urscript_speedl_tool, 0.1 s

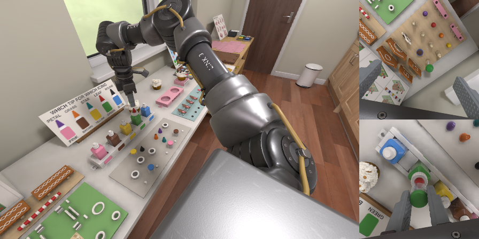R -223 398 567, 0 100 0, 48 0 -88, 24. L -490 221 -111, 0 100 0, 15 -1 -99, 110. Base. Camera 553, 0 67 75, 100 0 0

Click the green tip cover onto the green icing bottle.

speedl(in_tool([0.000, 0.000, 0.030, 0.00, 0.00, 0.00]), a=5) # right
rq_move(223) # right
speedl(in_tool([0.000, 0.000, 0.000, 0.00, 0.00, 0.00]), a=5) # left
rq_move(0) # left
set_base([0.000, 0.000, 0.00])
